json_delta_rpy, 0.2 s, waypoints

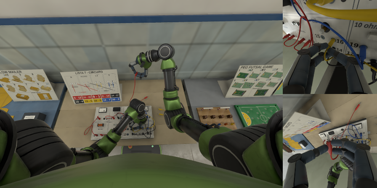R 526 33 356, -11 43 -90, -33 -87 -37, 6, tips 0 -12 128, 12 11 131, -12 12 130. L 246 59 75, -38 44 -81, -15 -90 -41, 0, tips 0 2 141, 12 -12 146, -12 -1 143. Base. Head 0 62. Camera 94 0 905, 47 0 -88, 0 -100 0

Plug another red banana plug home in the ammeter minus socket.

{"right": {"position": {"x": 0.6, "y": 0.5, "z": 0.3}, "grip": 0.00, "thumb": {"thumb_x": 0.0, "thumb_y": 4.1, "thumb_z": -2.4}, "index": {"index_x": 0.0, "index_y": -3.8, "index_z": -2.0}, "middle": {"middle_x": 0.0, "middle_y": -4.6, "middle_z": -2.0}}, "left": {"position": {"x": 0.7, "y": 1.0, "z": -1.2}, "rotation": {"roll": -0.4, "pitch": -0.5, "yaw": -0.7}, "grip": 0.07, "thumb": {"thumb_x": 0.0, "thumb_y": 15.0, "thumb_z": 4.0}, "index": {"index_x": 0.0, "index_y": -4.0, "index_z": 0.0}, "middle": {"middle_x": 0.0, "middle_y": -16.0, "middle_z": 3.0}}, "base": {"forward": 0.0, "left": -0.2, "turn_left": 0.0}}
